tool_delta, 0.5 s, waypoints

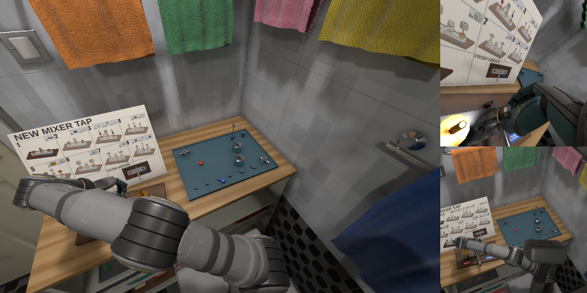R -342 516 301, 0 100 0, 52 0 86, 25, tips 13 20 105, 20 58 105, 5 57 105. Base. Camera 623, 0 69 72, 100 0 0

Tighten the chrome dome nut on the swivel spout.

R500501500500500395508t500496499i500504500m500505500 B500500500
